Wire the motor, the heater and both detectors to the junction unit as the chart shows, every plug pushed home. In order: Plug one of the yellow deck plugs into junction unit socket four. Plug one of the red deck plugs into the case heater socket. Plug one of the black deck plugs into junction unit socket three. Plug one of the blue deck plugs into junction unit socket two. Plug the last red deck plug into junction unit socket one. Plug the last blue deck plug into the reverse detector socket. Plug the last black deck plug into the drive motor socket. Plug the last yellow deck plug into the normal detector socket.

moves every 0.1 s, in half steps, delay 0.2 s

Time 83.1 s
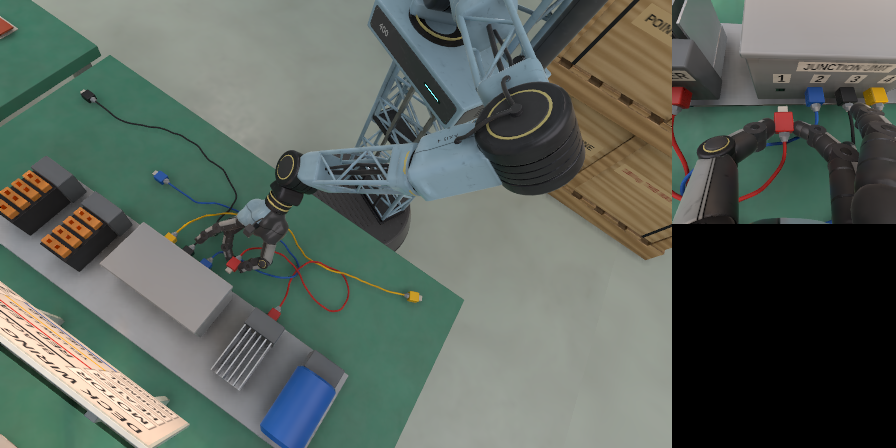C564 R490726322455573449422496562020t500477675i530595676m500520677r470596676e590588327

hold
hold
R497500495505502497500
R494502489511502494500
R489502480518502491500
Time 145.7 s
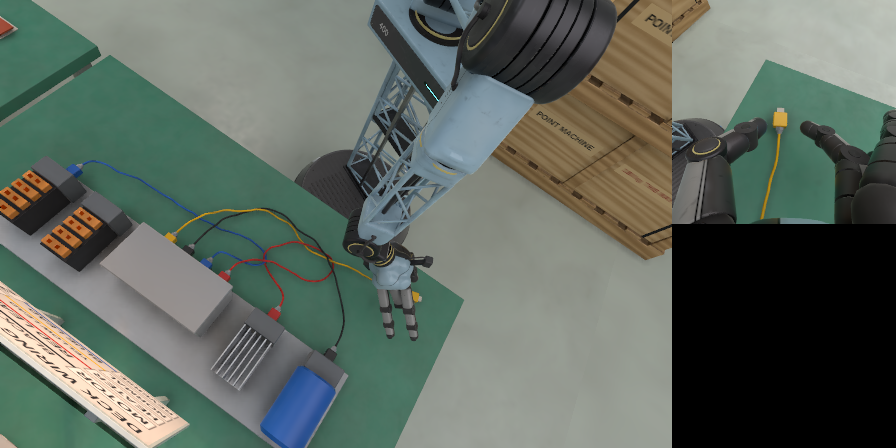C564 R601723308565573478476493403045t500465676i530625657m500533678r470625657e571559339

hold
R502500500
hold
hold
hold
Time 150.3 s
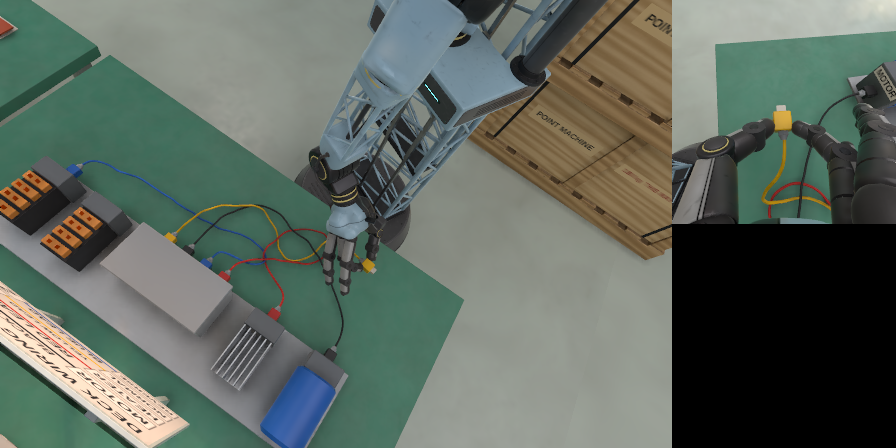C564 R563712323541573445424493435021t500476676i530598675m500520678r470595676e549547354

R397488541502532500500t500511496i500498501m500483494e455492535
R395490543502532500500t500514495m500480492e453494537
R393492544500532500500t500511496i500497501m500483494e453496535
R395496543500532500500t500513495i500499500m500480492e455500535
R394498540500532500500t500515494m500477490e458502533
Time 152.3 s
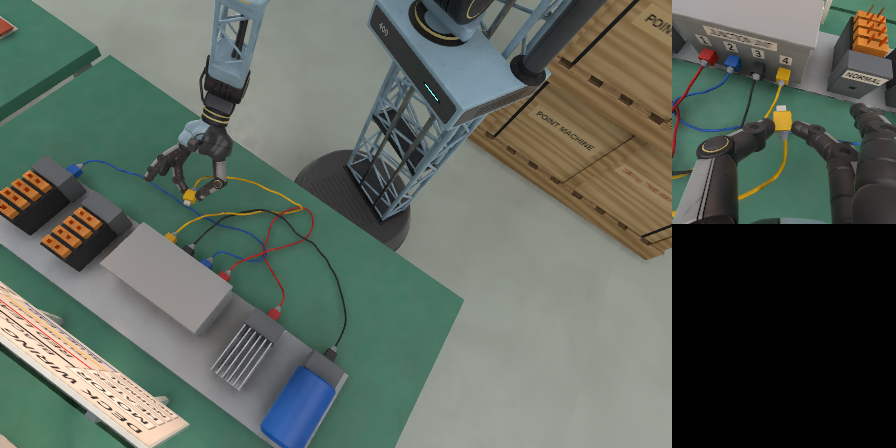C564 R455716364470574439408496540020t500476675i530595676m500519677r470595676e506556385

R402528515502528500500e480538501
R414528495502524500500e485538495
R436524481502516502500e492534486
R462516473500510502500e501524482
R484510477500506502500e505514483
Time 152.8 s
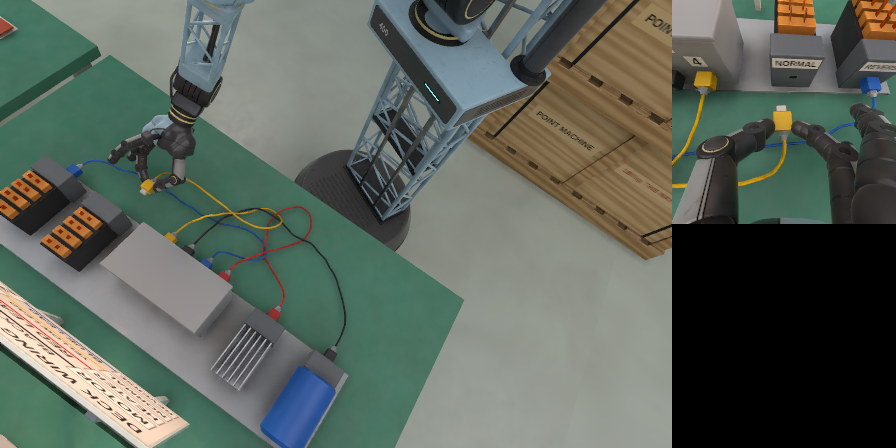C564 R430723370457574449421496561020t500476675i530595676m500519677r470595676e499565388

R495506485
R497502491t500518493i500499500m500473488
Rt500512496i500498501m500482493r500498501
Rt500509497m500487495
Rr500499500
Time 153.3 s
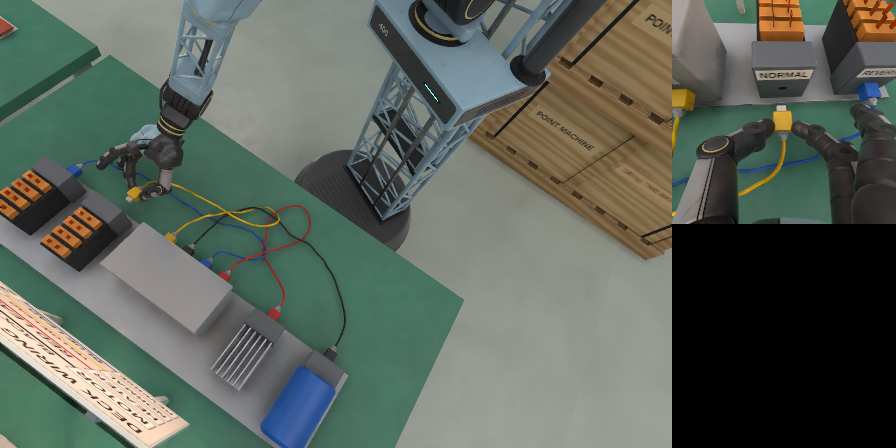C564 R424725366453574451424495565020t500476675i530594676m500519677r470595676e499568385

Ri500501500
Rr500501500
hold
R498500500
R489500492
R478500484500498500500
R477500480
R479500482
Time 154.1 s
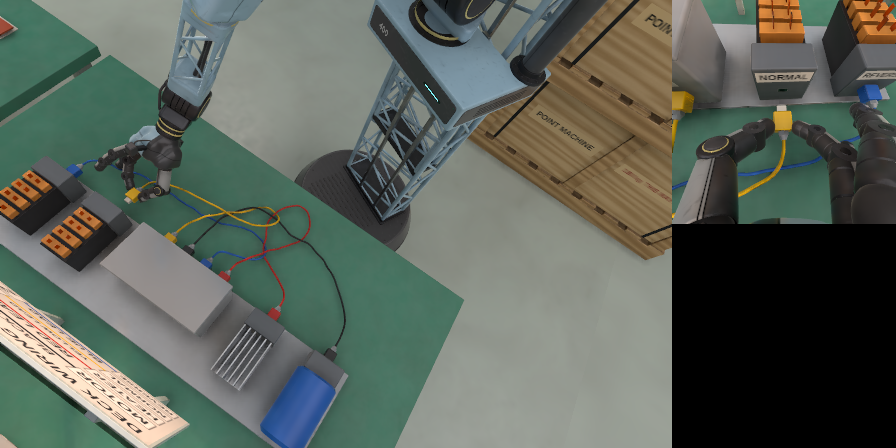C564 R423725365453573451424495565021t500476675i530594677m500520678r470594677e499569385

R487500483
R488500486
R492502486
R492500488
R495500491
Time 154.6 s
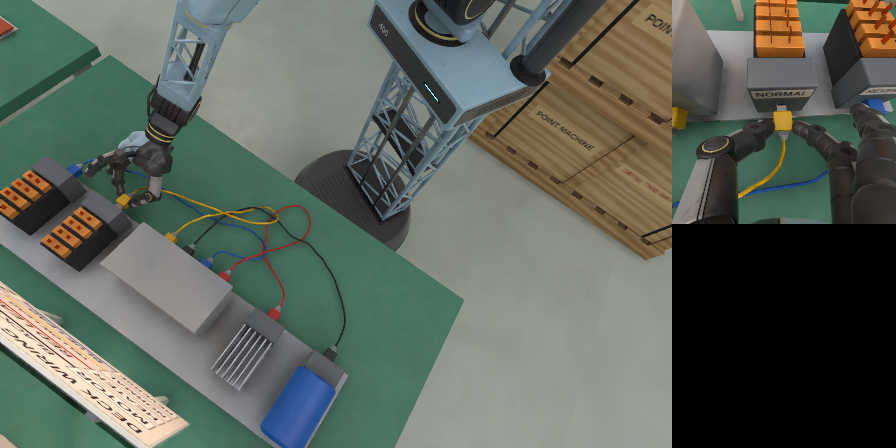C564 R419726360454574451424495564021t500476675i530594677m500520678r470594677e498570386

hold
R498500498t500511497m500483494r500501499
Rt500513495m500480492
Rt500515494m500477490
R497500495t500518493m500472488
R494502489t500520492m500470486e504504490
R491502484e502508490
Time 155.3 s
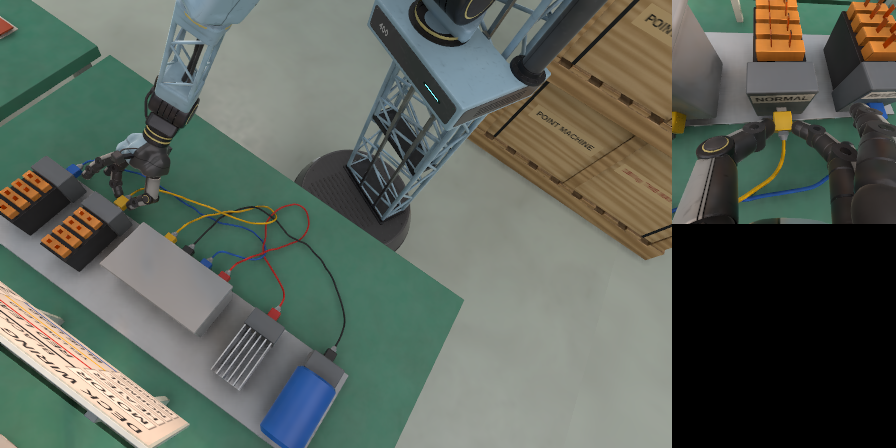C564 R418726359454574451424495564020t500476675i530594677m500520677r470595676e498570386

R489504482e501508492
R487502482
R485502479
R489502484
R489502484
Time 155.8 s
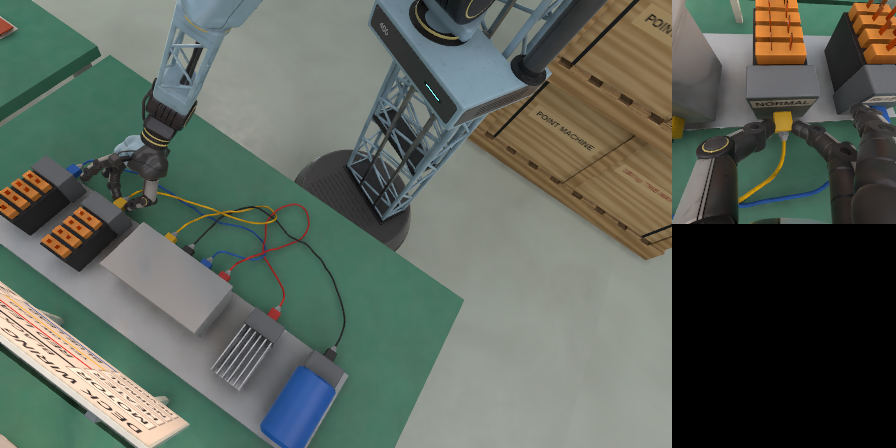C564 R417726358454574451424495564020t500477675i530594677m500520677r470595676e498571384

R492500488
R495498495
R500498498
R502498502
R502496502
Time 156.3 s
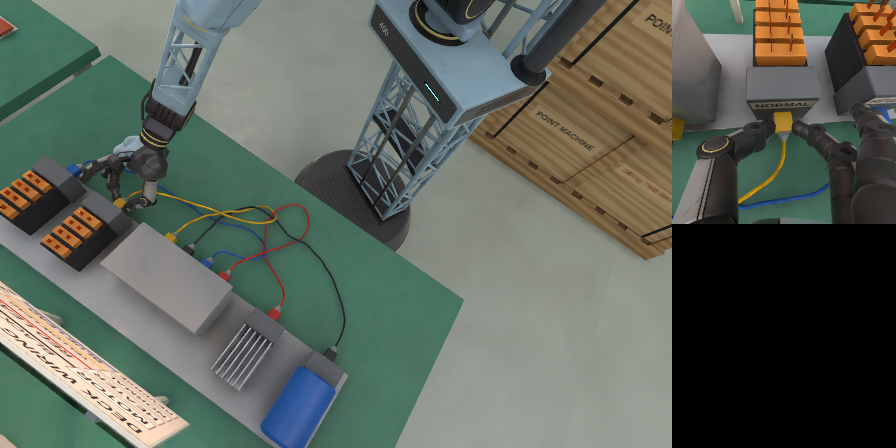C564 R417726357454574451423495564020t500477675i530594677m500520677r470595676e498571385

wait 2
R500498500t500510496m500484494
Rt500501500m500499500
Rt500499500m500501500
R502498500
R507490509
R516478523
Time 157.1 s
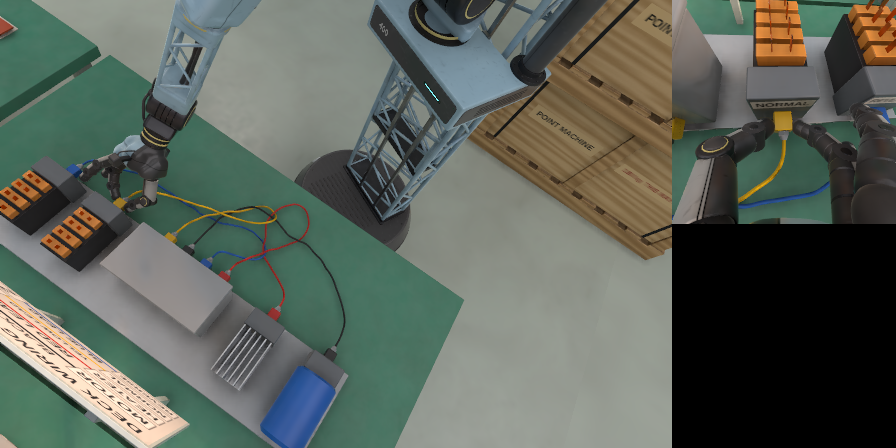C564 R417726358454573450423495564023t500475675i530594677m500522678r470595676e498571385

R529458546t500497500m500502500e512456512
R538444559t500498500i500507497r500507497e517440517
R545434569t500494500i500517491m500506500r500518490e520428528
R550430574t500498500i500522486m500503500r500520488e520424536
R551426578t500495500i500519487m500505500r500518488e523422543
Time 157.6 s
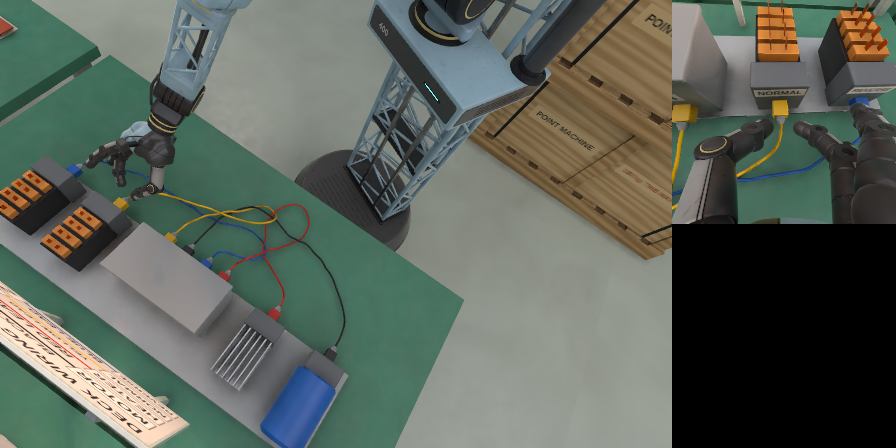C564 R422718365453573451424495564027t500473675i530596676m500523678r470596675e501563387

R552424576t500497500i500513490m500503500r500512491e525422545
R550426576t500494500i500508493m500506500r500508493e526422547
R550426576t500497500i500505496m500502500r500505496e528424549
R546432573t500495500m500505500e530430550
R542438562t500497500m500503500r500502499e528438548
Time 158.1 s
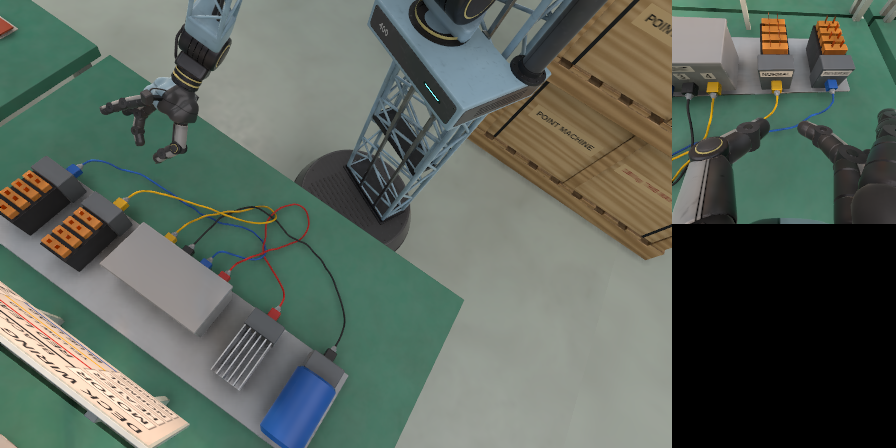C564 R434700384453573451424495564039t500468675i530621660m500530678r470621660e507544396

R531456546t500494500m500506500e522456536
R521470530t500492500m500507500
R511486516t500494500
R507490509
Rr500501499
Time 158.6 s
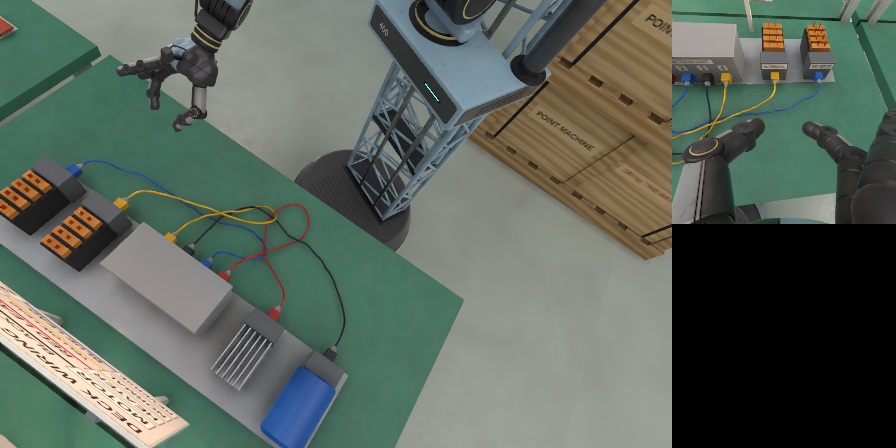C564 R443687398453573451424495564053t500461676i530625657m500537678r470624658e513530406

hold
hold
hold
Rr500502498
hold
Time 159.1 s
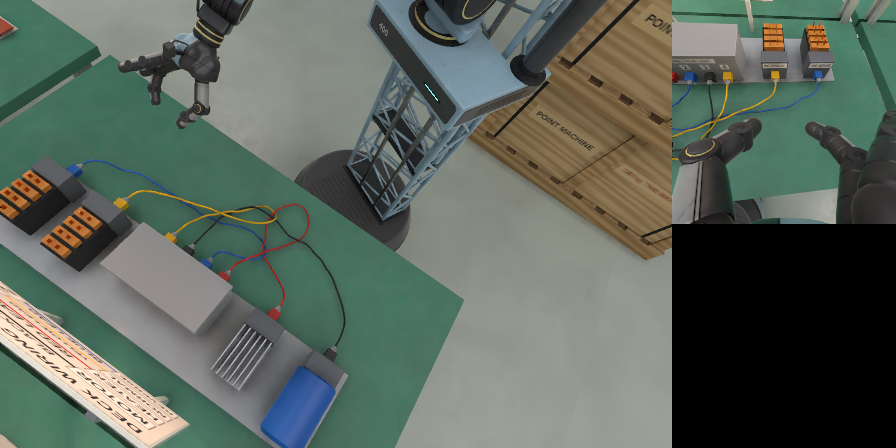C564 R444686399454574451424495564059t500458675i530624657m500540678r470623658e514529407

hold
hold
hold
hold
hold
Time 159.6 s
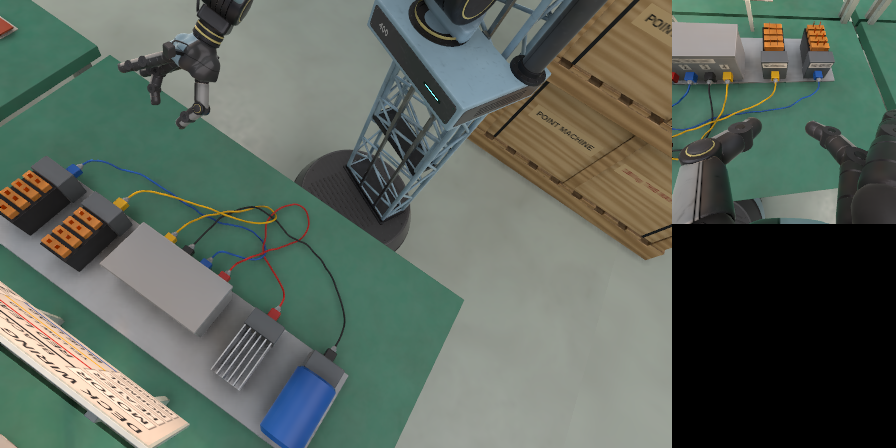C564 R444686399454574451424495564059t500458675i530624657m500540678r470623659e514529407

done
